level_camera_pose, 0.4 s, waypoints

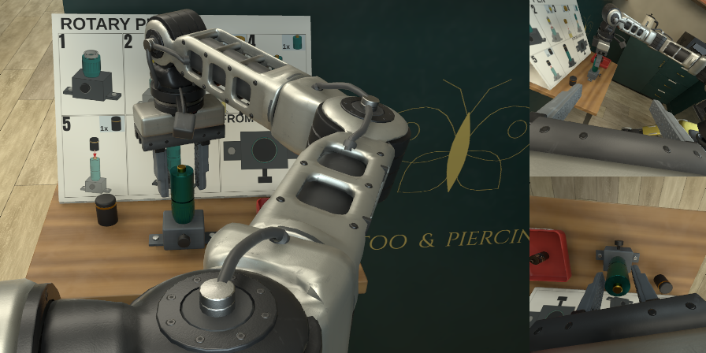R -97 431 665, 0 100 0, -91 0 -42, 43. L -425 257 507, 92 34 17, 25 -19 -95, 110. Camera 533, 2 53 85, 100 -5 0
R476608416500600500409500458043 L394564377592534517525481405110

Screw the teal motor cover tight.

R476608416500600500409500458000
